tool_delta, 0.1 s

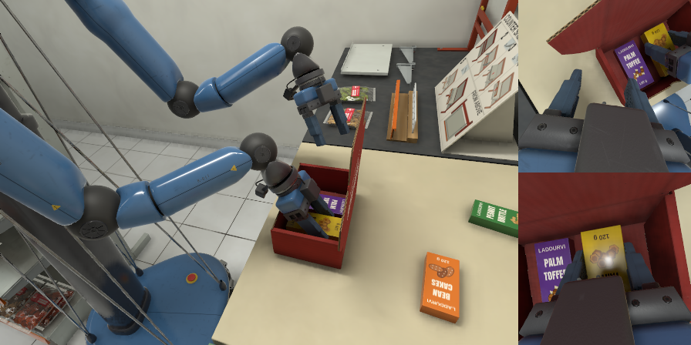R 80 534 449, 55 81 -21, -36 0 -93, 54. L 126 416 623, 30 83 -47, -85 2 -52, 63. Camera 573, -7 63 77, 99 12 0

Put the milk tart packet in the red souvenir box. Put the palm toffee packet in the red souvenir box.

R493500511500500500512 L506473490489498515496
